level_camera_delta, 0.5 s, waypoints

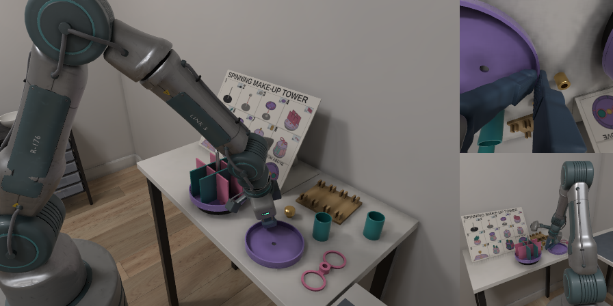R 90 555 627, 24 93 28, -13 -25 96, 2. Base. Camera 1370, -1 49 87, 100 2 0

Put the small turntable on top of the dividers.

R499461499474500497498 B500500500
